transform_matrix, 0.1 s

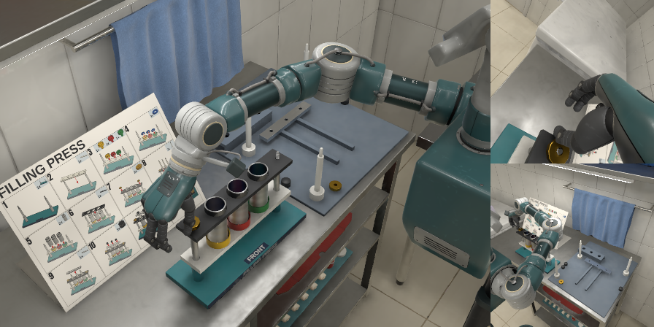R 437 371 203, 0 -1 -100, 2 100 -1, 35, tips 23 24 124, 24 74 126, 6 74 125, -10 40 66, -21 39 60. Base. Camera -120 808 1036, 48 -55 -68, -76 -65 -1
matrix: -1.000 0.018 0.004 0.437 0.018 1.000 -0.009 0.371 -0.004 -0.009 -1.000 0.203; gripper: 0.035; thumb: 0.023 0.024 0.124; index: 0.024 0.074 0.126; middle: 0.006 0.074 0.125; ring: -0.010 0.040 0.066; little: -0.021 0.039 0.060
base: 0.000 0.000 0.000

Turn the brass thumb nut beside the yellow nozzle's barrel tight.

matrix: -1.000 0.015 0.007 0.451 0.015 1.000 -0.010 0.362 -0.007 -0.010 -1.000 0.202; thumb: 0.013 0.024 0.124; ring: -0.010 0.040 0.065; little: -0.021 0.039 0.059
